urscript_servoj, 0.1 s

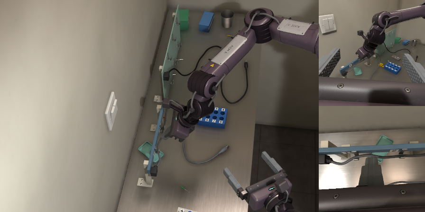R joints 73 42 -86 93 -59 -41 -45, 619 -188 984, 57 -8 -82, -13 -99 1, 0. L joints -14 26 22 144 -64 8 -131, 387 85 1219, 47 -88 -7, -88 -46 -9, 110. Torso joints 828. Camera 530 819 2381, 6 -63 -77, -100 -1 -7
servoj([1.2716, 0.7376, -1.4986, 1.6232, -1.0251, -0.7189, -0.7798]) # right
rq_move(255) # right
servoj([-0.2434, 0.4619, 0.3844, 2.5153, -1.1121, 0.1317, -2.2804]) # left
rq_move(0) # left
set_torso([0.828])

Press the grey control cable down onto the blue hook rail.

servoj([1.2634, 0.7286, -1.5080, 1.5955, -0.9933, -0.7150, -0.8065]) # right
